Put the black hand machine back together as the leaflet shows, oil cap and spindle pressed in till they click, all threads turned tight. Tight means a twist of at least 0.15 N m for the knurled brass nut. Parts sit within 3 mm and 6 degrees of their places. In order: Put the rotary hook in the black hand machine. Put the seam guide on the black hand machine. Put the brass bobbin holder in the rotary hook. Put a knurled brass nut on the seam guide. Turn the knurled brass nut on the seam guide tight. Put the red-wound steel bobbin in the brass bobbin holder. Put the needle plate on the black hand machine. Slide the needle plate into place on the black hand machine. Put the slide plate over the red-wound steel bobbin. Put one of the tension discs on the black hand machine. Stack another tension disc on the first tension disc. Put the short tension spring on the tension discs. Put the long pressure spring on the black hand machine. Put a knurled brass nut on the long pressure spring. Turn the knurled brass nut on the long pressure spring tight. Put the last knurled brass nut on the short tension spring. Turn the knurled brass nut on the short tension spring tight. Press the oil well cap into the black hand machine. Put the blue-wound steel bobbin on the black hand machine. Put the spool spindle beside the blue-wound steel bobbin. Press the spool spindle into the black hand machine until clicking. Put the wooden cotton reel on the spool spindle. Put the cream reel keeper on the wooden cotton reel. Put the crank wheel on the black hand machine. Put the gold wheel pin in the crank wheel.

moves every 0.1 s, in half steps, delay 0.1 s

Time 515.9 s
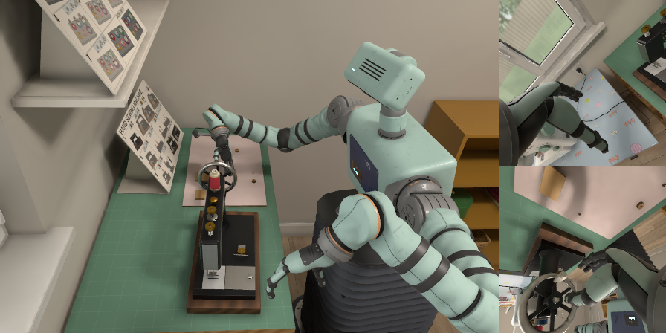C536 R483698518492502400558582497048t513510605i520569605m505572605e541702570 L527656368500600500598500518081t513510603i518411604m503410605e608644338

R501508523505524473500t500505500i500495500m500493500
R500508524507524474500t500503500i500497500m500495500
R500508524507526474500t500502500m500499500
R500508521507526474500t501509498i499494499m500495499
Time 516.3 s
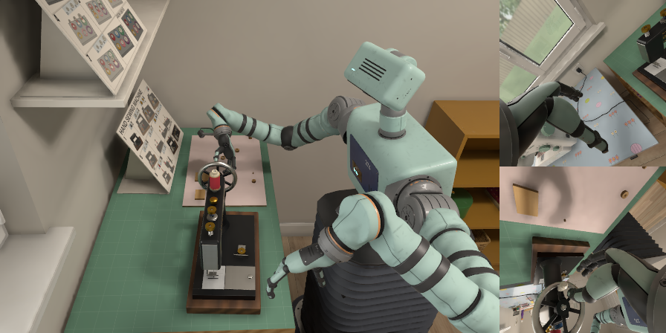C536 R482701524475510404571569488033t513517605i520561605m505563605e545702573 L527656368500600500598500518081t513510603i518411604m503410605e608644338

R500506521505524473500t500502500i500498500m500498500
R500506524504524474500t500499500i500501500
R502504525506526476500e512500511
R503502527507526474500i500502500e513500512
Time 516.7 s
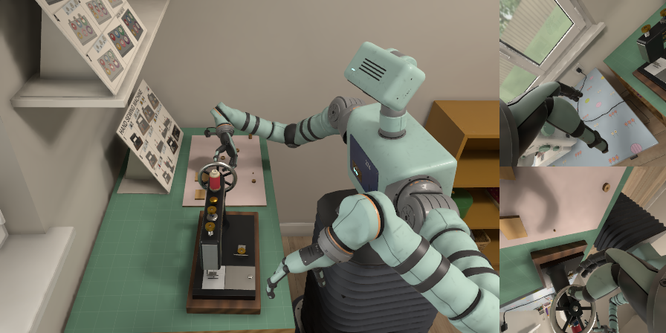C536 R481703529460520411581554476028t513520604i520560605m505561605e549702577 L527656368500600500598500518081t513510603i518411604m503410605e608644338

R503502527504526474500
R503500530504524474500
R505498531504524474500
R506496532504526474500
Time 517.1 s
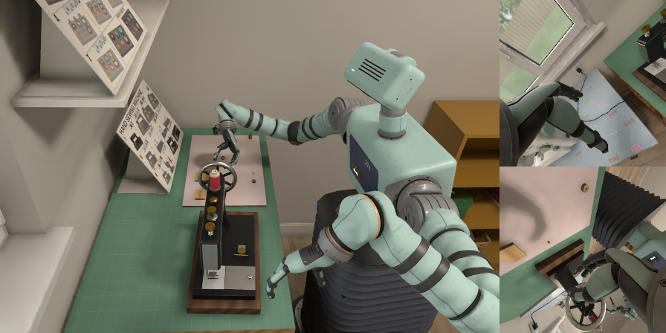C536 R481704535449533421584539462030t513518604i520561605m505561605e552701580 L527656368500600500598500518081t513510603i518411604m503410605e608645338

R505494534504526474500
R505494534503526476500
R508492534503526476500
R509492535503528476500
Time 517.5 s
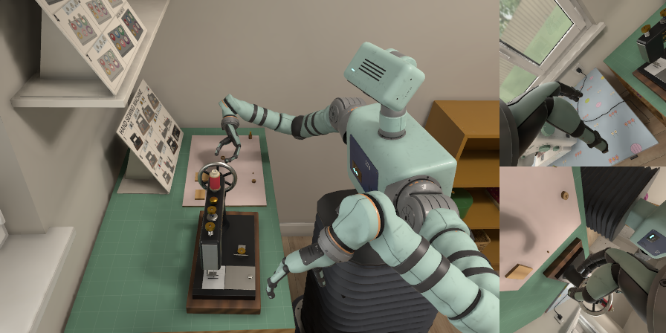C536 R482704543441546433581524446030t513518604i520561605m505561605e556698586 L527656368500600500598500518081t513510603i518411604m503410605e608645338

R509492535503528476500
R508492534501526474500
R508494534501526474500
R509496535501528477500
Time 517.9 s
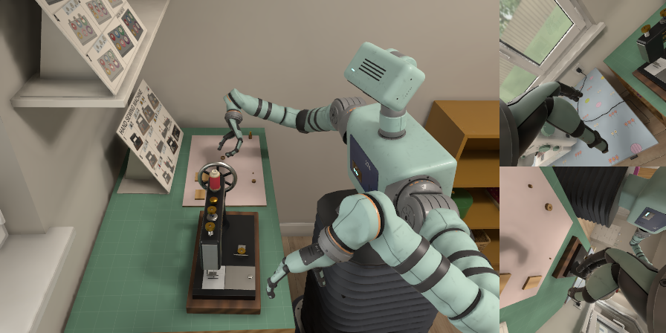C536 R483704551439558446571510430030t513518604i520561605m505561605e561694591 L527656368500600500598500518081t513510603i518411604m503410605e608645338

R511498536501528477500
R512500535500528476500
R512500535500528476500
R512502535501528477500
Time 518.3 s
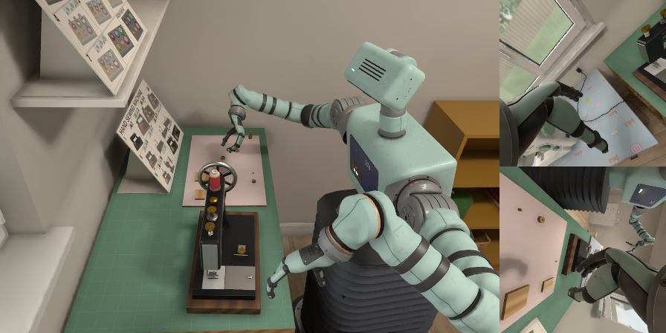C536 R485704559440570460555499416030t513518604i520561605m505561605e566690595 L527656368500600500598500518081t513510603i518411604m503410605e608644338

R511502536501528477500
R514500536499530477500
R514502536499530477500
R514502536500530479500
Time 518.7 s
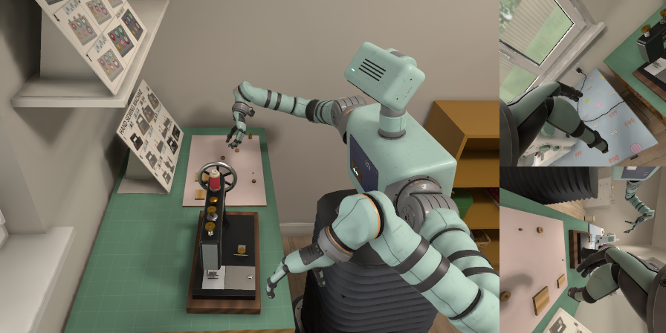C536 R488706568446580472534490406030t513518604i520561605m505561605e571686598 L527656368500600500598500518081t513510603i518411604m503410605e608644338

R514502536500530479500
R514502536499530480500
R514502536499530480500
R514502536499530480500
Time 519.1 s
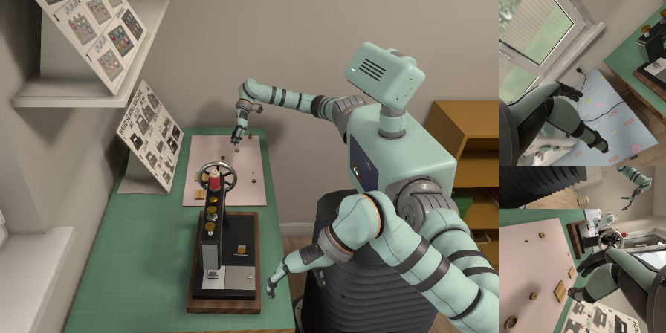C536 R491707577456588484506486401030t513518604i520561605m505561605e577682601 L527656368500600500598500518081t513510603i518411604m503410605e608644338

R515502535497532482500
R515504535497532482500
R515502535497532482500e517492505
R515502537497532482500
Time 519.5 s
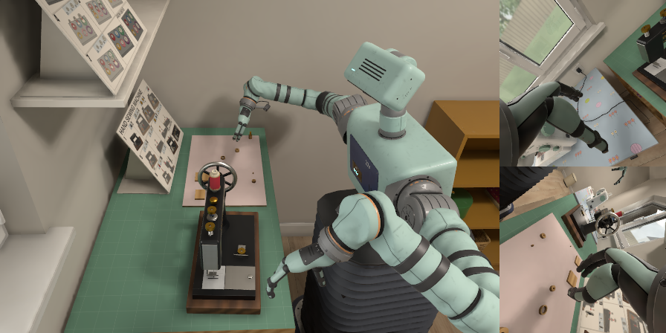C536 R494708584465593491483484403030t513518604i520561605m505561605e581679602 L527656368500600500598500518081t513510603i518411604m503410605e608644338

R514502536496532483500
R514504536496532483500
R515502537498532485500
R515502537498534485500
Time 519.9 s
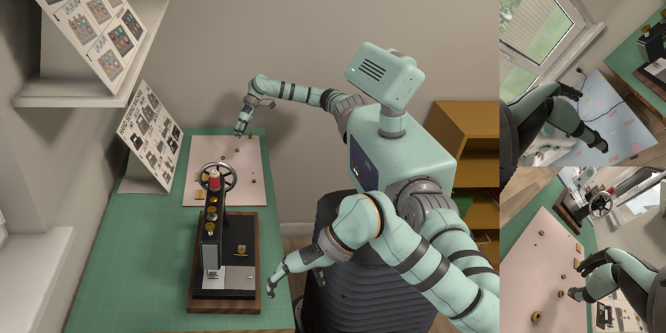C536 R497710592476597495458485410030t513518604i520561605m505561605e585677603 L527656368500600500598500518081t513510603i518411604m503410605e608644338

R515502535496534486500
R514502536495534488500
R514504536495534488500
R514504536496534489500
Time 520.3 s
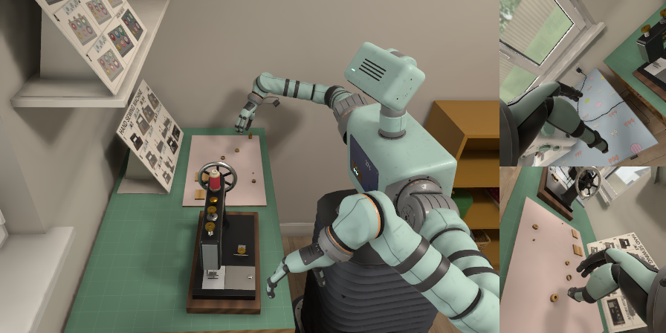C536 R500711601486599497435488425030t513518604i520561605m505561605e590674604 L527656368500600500598500518081t513510603i518411604m503410605e608644338

R514502536496536489500
R515502537495536490500
R512502538495534493500
R512502538495536493500
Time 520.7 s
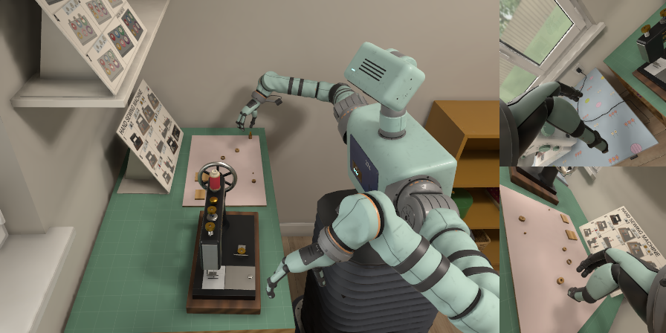C536 R503712609492600496417492445030t513518604i520561605m505561605e594671605 L527656368500600500598500518081t513510603i518411604m503410605e608644338

R512500538495536493500
R512500538495536493500
R511500536494536495500
R511500536494536498500
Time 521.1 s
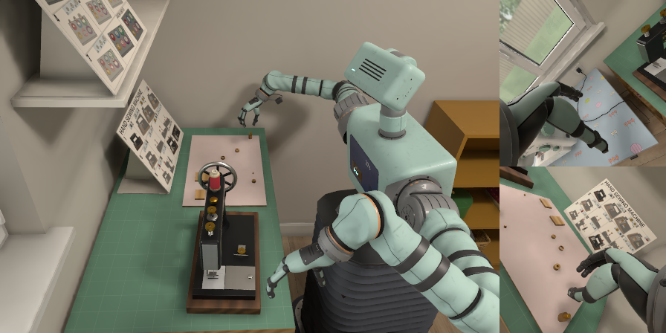C536 R506713617496600493405495471030t513518604i520561605m505561605e597669605 L527656368500600500598500518081t513510603i518411604m503410605e608644338

R509498538494536498500
R508498536496534499500
R508500534494534500500
R509512526496528502500
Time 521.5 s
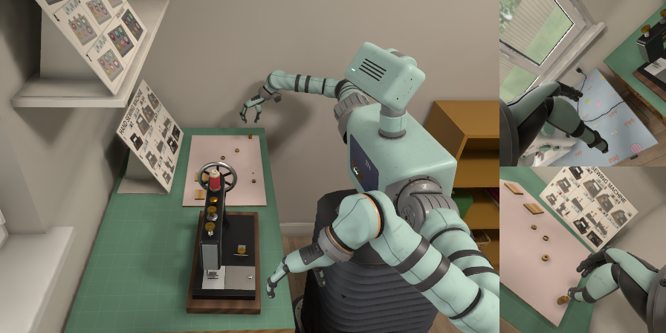C536 R507714625496599489400495497030t513518604i520561605m505561605e599667605 L527656368500600500598500518081t513510603i518411604m503410605e608644338

R505524518499518501500
R502534510500508500500
R502538504
R503530500500500500500
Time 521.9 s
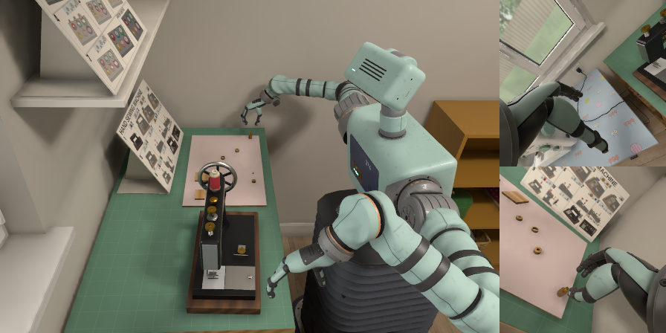C536 R508720629494599488401495509030t513518604i520561605m505561605e600669604 L527656368500600500598500518081t513510603i518411604m503410605e608644338

R501518499
hold
R503498500
hold
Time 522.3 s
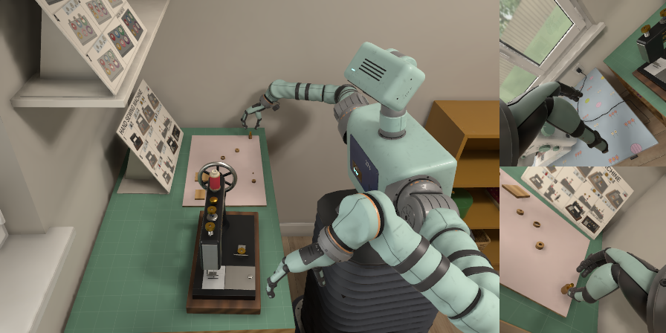C536 R508724629494599488401495509030t513518604i520561605m505561605e599672604 L527656368500600500598500518081t513510603i518411604m503410605e608644338

hold
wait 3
R500510500t500505500i500495500m500495500
R501522501
R503524500t500505500i500495500m500495500
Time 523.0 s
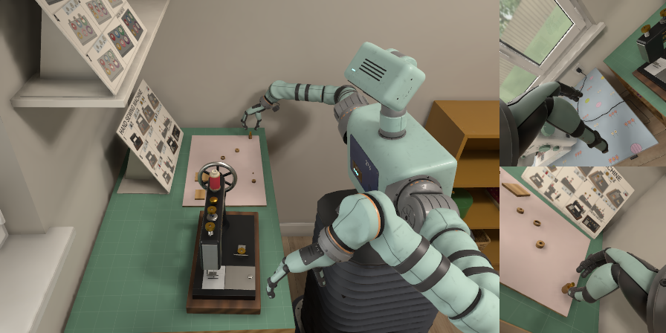C536 R508726629494599488401495509026t513520604i520559605m505559605e599673604 L527656368500600500598500518081t513510603i518411604m503410605e608644338

R503520500t500504500i500495500m500495500
R501514499t500504500i500496500
R501508499t500501500i500499500m500499500
R503502500t500506498i499497499m500497498
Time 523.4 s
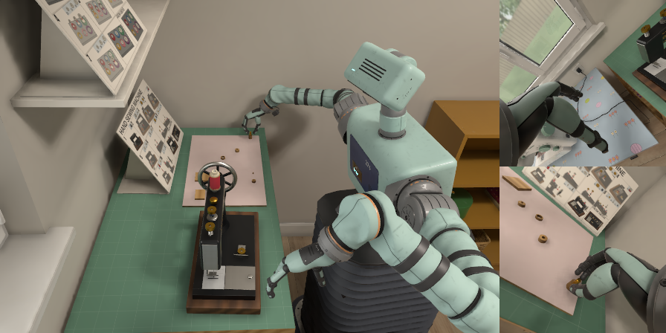C536 R508731629494599488401495509016t513525604i520553605m505553605e598676603 L527656368500600500598500518081t513510603i518411604m503410605e608644338

Rt500501500i500499500m500499500
Rt500505499i500497499m500497499
Rt501508498i500496499m500496499
Rt500500501i500499501m500498501
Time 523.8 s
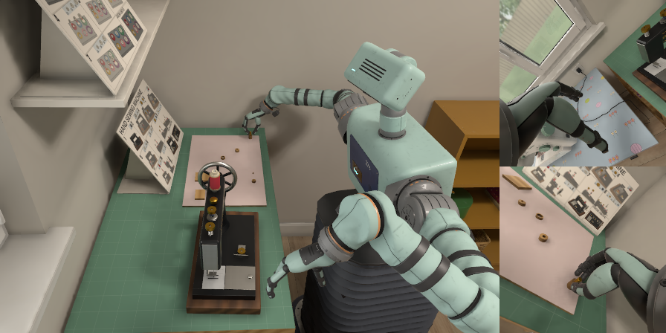C536 R508731629494599488401495509010t513528604i520551605m505551605e598677603 L527656368500600500598500518081t513510603i518411604m503410605e608644338

Rt499501501i500498501m500497501
Ri500498501
Rt500503499i500498499m500498499
Rt501507498i499496498m500496498
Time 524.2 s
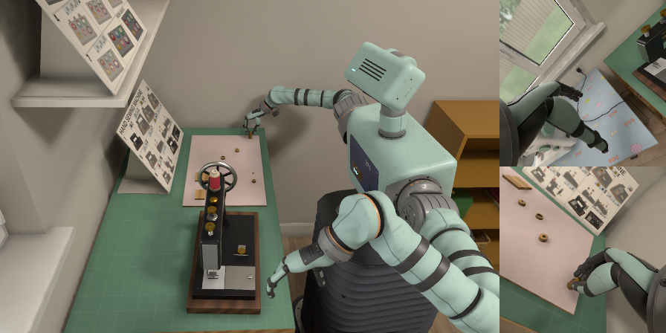C536 R508731629494599488401495509005t513530604i520548606m505548605e598677603 L527656368500600500598500518081t513510603i518411604m503410605e608644338

Rt501505499i500497499m500497499
Rt500502500i500499500m500498500
hold
Rt500503499i500499500m500498499
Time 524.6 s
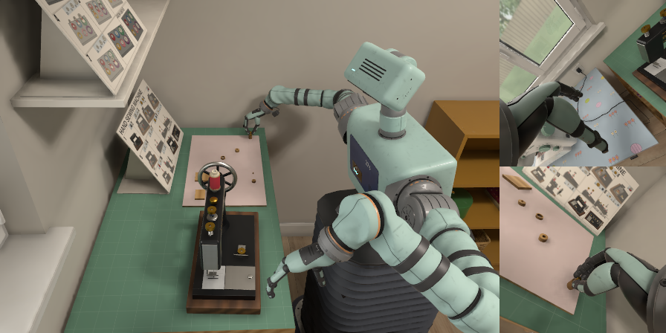C536 R508731629494599488401495509003t513532604i520547605m506547605e598677603 L527656368500600500598500518081t513510603i518411604m503410605e608644338

hold
R501486499
R501474499
R500470497
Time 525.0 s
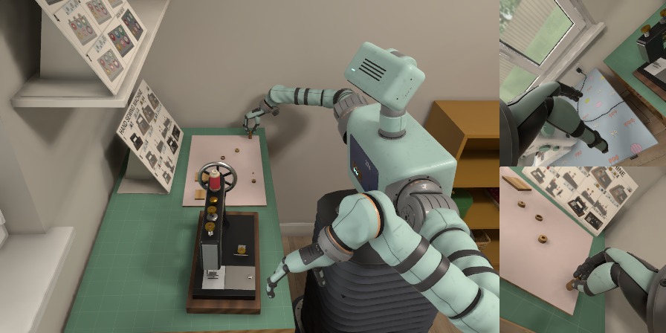C536 R508729629494599488401495509002t513532604i520547605m506547605e599676603 L527656368500600500598500518081t513510603i518411604m503410605e608644338

R499472492
R496472475
R490472454499498501500
R483476429497496500500i499498499
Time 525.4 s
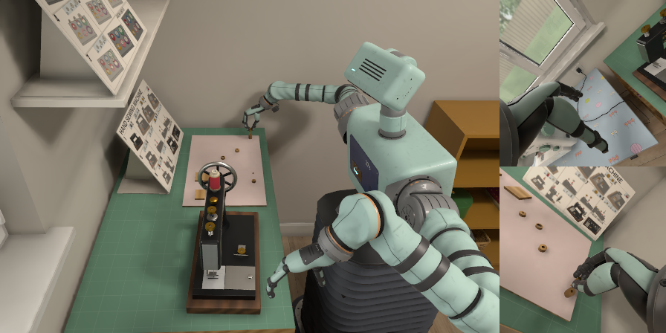C536 R507724625494599488401495509002t513532604i520547605m506547605e600672604 L527656368500600500598500518081t513510603i518411604m503410605e608644338

R479480412m499497499
R476484404497498500500
R476484401t500504499
R477484399497498500500t500505499
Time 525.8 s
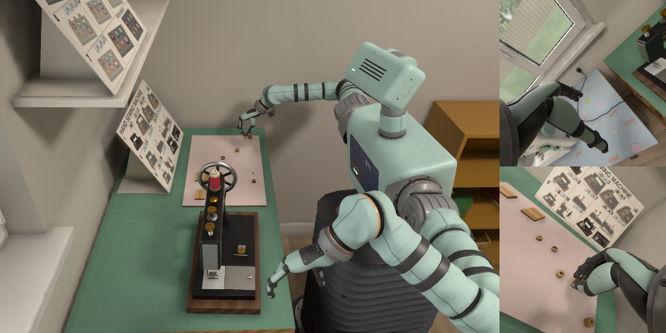C536 R501720606494599487400495507002t513532604i519546605m505546605e600667605 L527656368500600500598500518081t513510603i518411604m503410605e608644338

R476484401496496502500
R476484401496496502500
R476480401t499504499
R477478402497498500500t499503499m500498499
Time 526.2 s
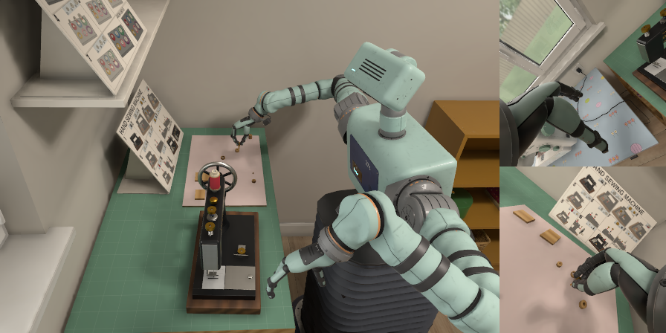C536 R496717584494599485400495505001t513533604i520547605m505546605e594664606 L527656368500600500598500518081t513510603i518411604m503410605e608644338

R477476402497496500500t499502499i500499500m500499499
R479470404497496500500t499501499
R480466405496496502500m501499500
R481462403494496500500
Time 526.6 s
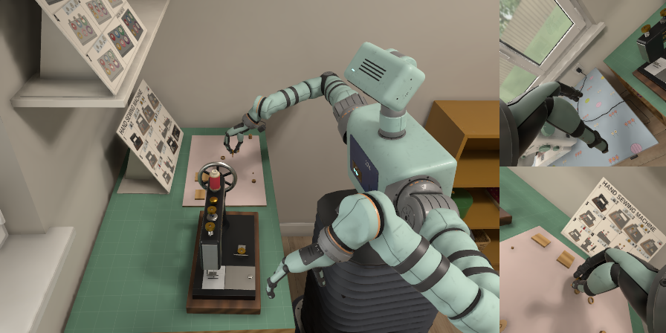C536 R490712562494599484400495503002t513532604i520547605m505547605e581662607 L527656368500600500598500518081t513510603i518411604m503410605e608644338

R483458405496494499500t500504499m500498500e424482489
R485452409497494500500m500497499
R485446412
R488442414497496500500
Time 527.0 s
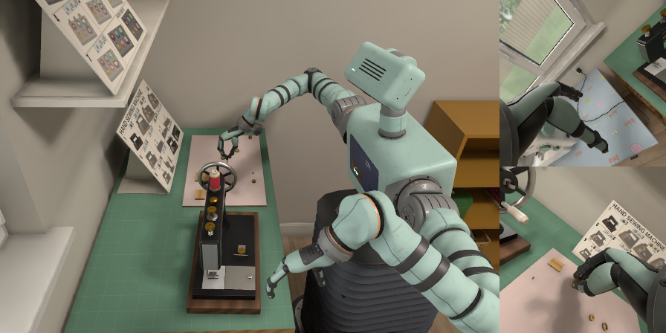C536 R486703542495598482400495500002t513532604i520546605m506547606e565657605 L527656368500600500598500518081t513510603i518411604m503410605e608644338

R491438417497494500500t500503500m500498499
R492436421496494502500t500502500
R494436425496494502500t499501500
R495444434497496500500m500499499
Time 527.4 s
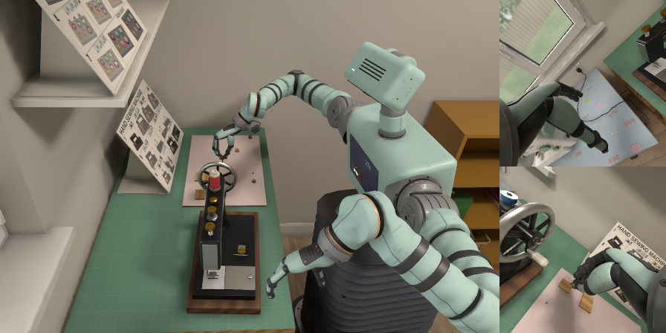C536 R483690524495598481400494497002t513532605i520546605m506547606e548657599 L527656368500600500598500518081t513510603i518411604m503410605e608644338

R495452442497496500500i500501500
R497464452t500501499
R498476460497498500500
R498486472
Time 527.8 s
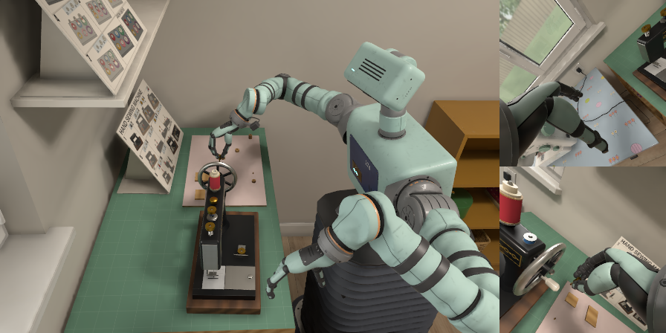C536 R482682512496598480400494495003t512532604i520547605m506547605e535658591 L527656368500600500598500518081t513510603i518411604m503410605e608644338

R499492480t500502500i500499500
Rt500504499i500498499m499498499
hold
hold
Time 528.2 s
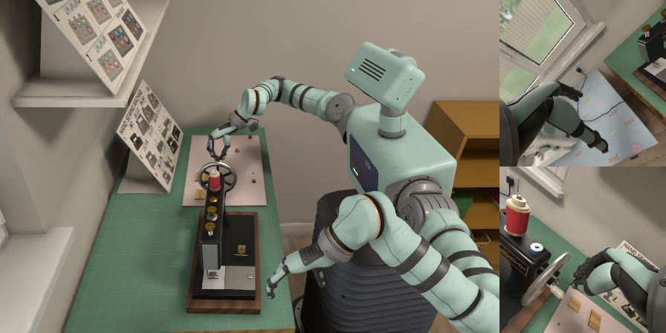C536 R481681508496598479400495494002t512532604i520547605m505547605e531658587 L527656368500600500598500518081t513510603i518411604m503410605e608644338

Ri500499500
hold
R502498504i499498500
hold
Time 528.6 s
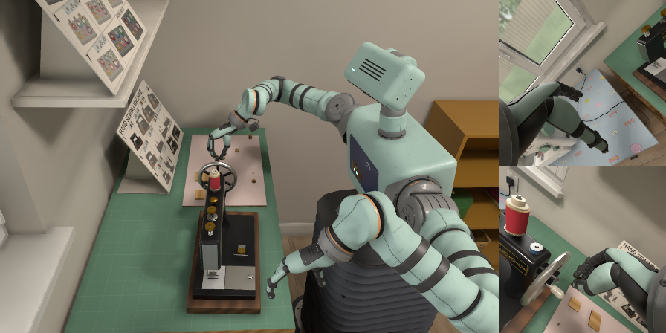C536 R481681508496598479400494494002t513533604i520547605m505547605e531658587 L527656368500600500598500518081t513510603i518411604m503410605e608644338

hold
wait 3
Rt500502500
hold
hold
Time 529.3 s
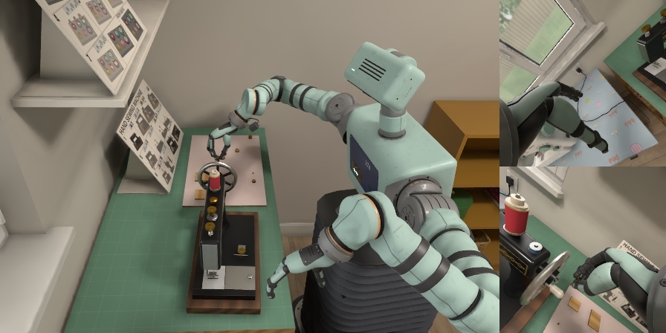C536 R481681508496598479400494494002t512532604i520547605m505547605e531658587 L527656368500600500598500518081t513510603i518411604m503410605e608644338

R502500489t500502499i500499500m500499500
R504502477t500501499
R505502473i501500500
R506500476
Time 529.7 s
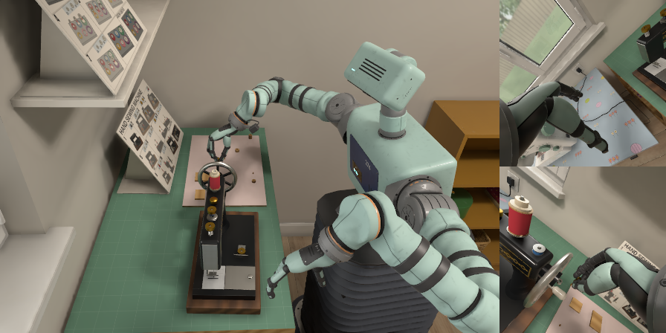C536 R481681506496598479400494494002t512532604i520547605m505547605e529659585 L527656368500600500598500518081t513510603i518411604m503410605e608644338

R506502481t500501500
R503502487i499500500
R502504494t500502500
R503504500
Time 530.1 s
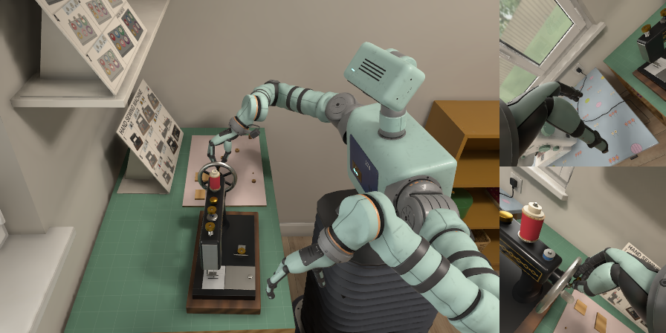C536 R482682501496598479400494494003t512531604i520547605m505547605e526660582 L527656368500600500598500518081t513510603i518411604m503410605e608644338

hold
R501498501t500501500
hold
hold
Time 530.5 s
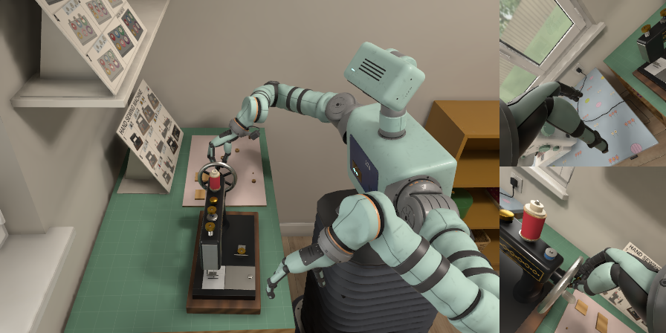C536 R482683501496598479400494494003t512532605i519547605m505547605e526661582 L527656368500600500598500518081t513510603i518411604m503410605e608644338

hold
hold
hold
R500500503e500512497
R500502503t500500499
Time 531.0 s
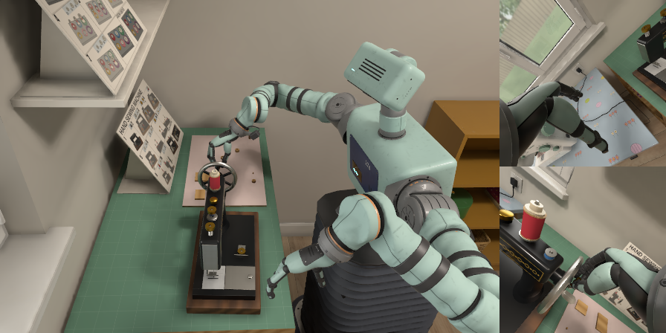C536 R482683501496598479400494494003t512532605i519547605m505547605e526661582 L527656368500600500598500518081t513510603i518411604m503410605e608644338

R500502503
R499502501
R499502501t500501500
R501502501t501504499i500499499
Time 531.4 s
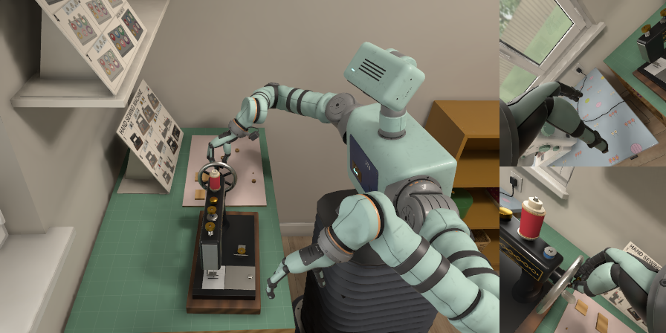C536 R481684501496598479400494494003t512531604i519547605m505546605e526663582 L527656368500600500598500518081t513510603i518411604m503410605e608644338

Rt501505499i500498499m500498499
hold
hold
R501502501
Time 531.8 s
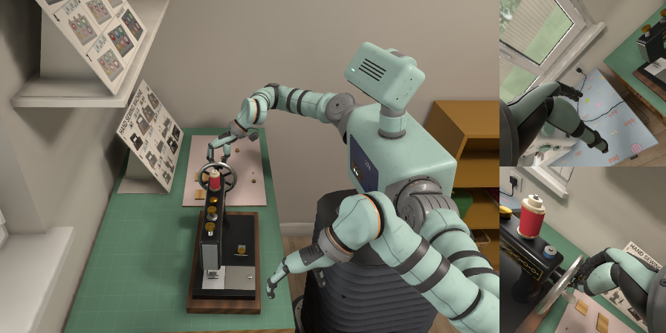C536 R481685501496598479400494494001t513532604i520547605m505546605e526663582 L527656368500600500598500518081t513510603i518411604m503410605e608644338

R503506500t500503500m500499500
R503506500
R503504500
Rt499501499i500499500
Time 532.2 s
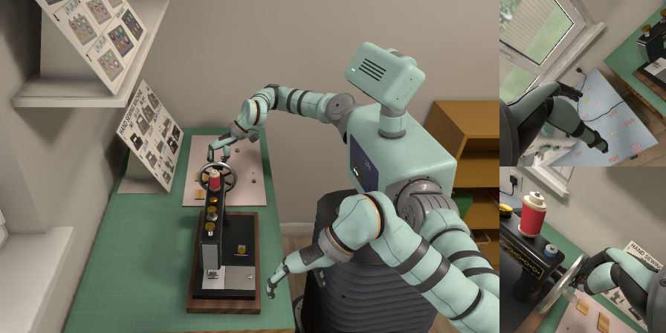C536 R481686501496598479400494494001t513533604i520547605m505546605e527664582 L527656368500600500598500518081t513510603i518411604m503410605e608644338

R501500501
Rt500500499i500499500m500501500
hold
hold
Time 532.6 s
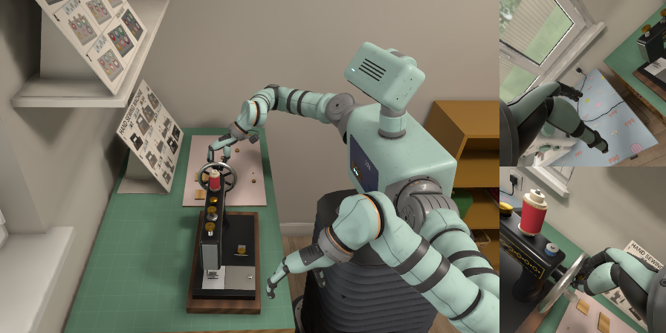C536 R481687501496598479400494494001t512533604i520547605m505546605e527664582 L527656368500600500598500518081t513510603i518411604m503410605e608644338

R501496501m500499500
Rt501503499i499498499
R501494501m500498499
hold
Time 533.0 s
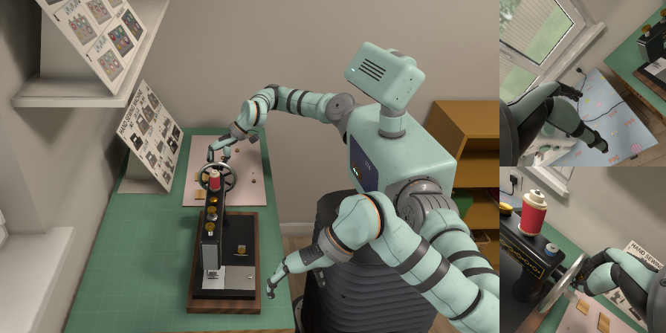C536 R481686501496598479400494494002t512532604i520547605m505546605e527664582 L527656368500600500598500518081t513510603i518411604m503410605e608644338

hold
R500496503
hold
hold
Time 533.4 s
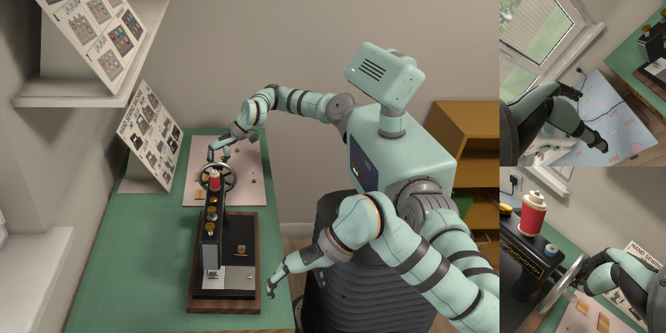C536 R481686501496598479400494494001t513533604i520547605m505545605e527664582 L527656368500600500598500518081t513510603i518411604m503410605e608644338

Rt500503499
hold
hold
R503500500
hold
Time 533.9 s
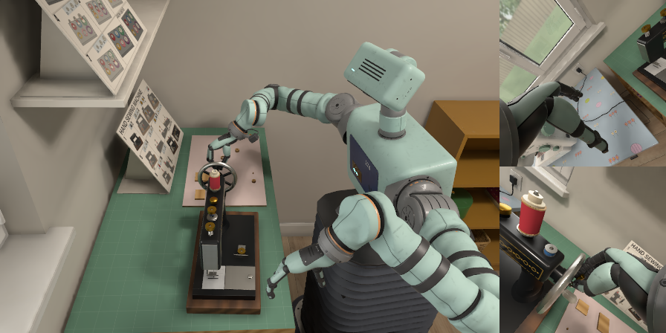C536 R481686501496598479400494494001t513533604i520547605m505545605e527664582 L527656368500600500598500518081t513510603i518411604m503410605e608644338

R501500501
R501500501
R501500501
R503500503
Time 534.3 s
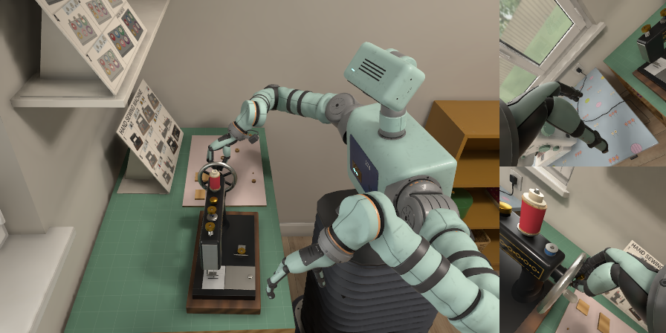C536 R481687501496598479400494494001t513533604i520547605m505545605e527664582 L527656368500600500598500518081t513510603i518411604m503410605e608644338

hold
hold
hold
Rt500502500i500499500m500499500
Rt500499500i500499500m500499500
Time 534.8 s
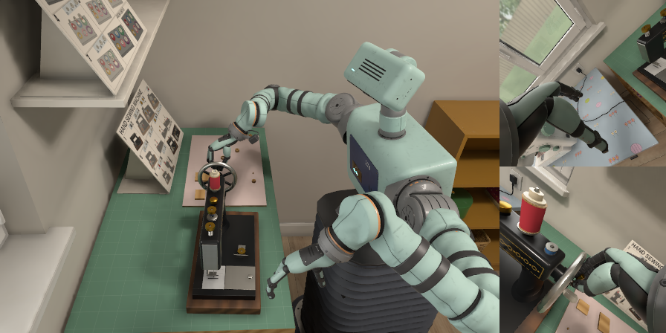C536 R481687501496598479400494494001t513533603i520547605m505545605e527665582 L527656368500600500598500518081t513510603i518411604m503410605e608644338

Ri500501500m500501500
Rt500498500i500502500m500502500
Rt500498500i500503500m500503500
Rt500497500i500504500m500504500
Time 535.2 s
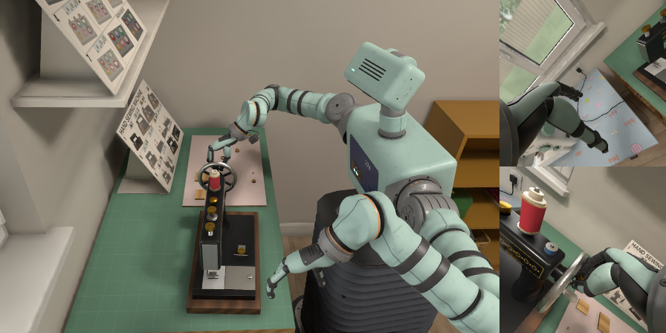C536 R481687501496598479400494494003t513531604i520548605m505546605e527665582 L527656368500600500598500518081t513510603i518411604m503410605e608644338

Rt500497500i500505500m500504500
R503496500t500497500i500503500m500505500
Rt500497500i500502500
hold
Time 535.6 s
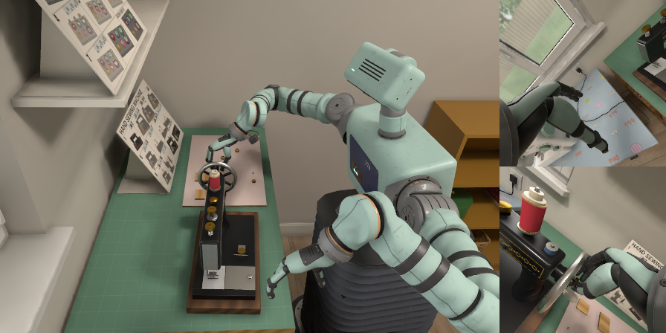C536 R481687501496598479400494494011t512528604i520553605m505551605e527665582 L527656368500600500598500518081t513510603i518411604m503410605e608644338

Rt500498501
hold
R500496503t500496500i500503500m500504500
R502490504t501491500i500509500m500509500
R502486507t501488500i500512500m500512500
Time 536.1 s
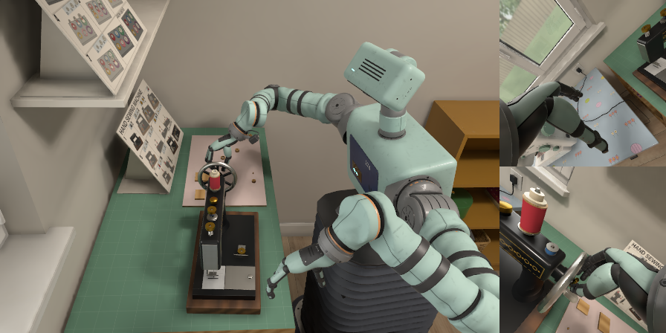C536 R481687501496598479400494494016t512525605i520554605m505554605e527665582 L527656368500600500598500518081t513510603i518411604m503410605e608644338

R502482507
R502480510t500494500i500505500
R501478514
R503476518
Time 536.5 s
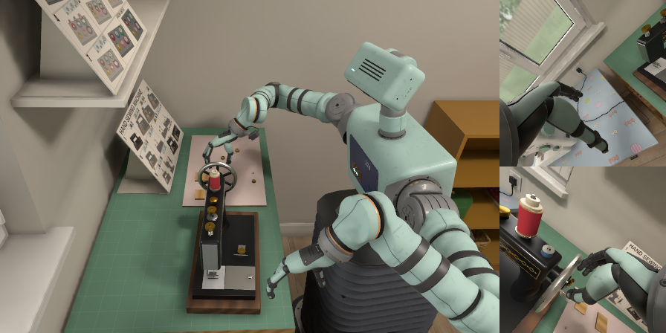C536 R481684503496598479400494494039t513514605i520565605m505565605e527662583 L527656368500600500598500518081t513510603i518411604m503410605e608644338

R509474526
R516472533
R527468542
R534464552
